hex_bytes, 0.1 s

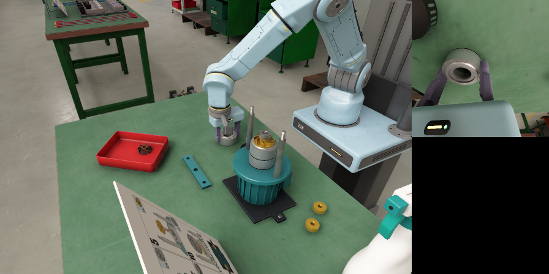R 32 517 719, 1 100 0, -90 0 -43, 58. Camera 1364, -1 58 81, 100 2 0

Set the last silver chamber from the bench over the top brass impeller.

8007FF7C0800800800550
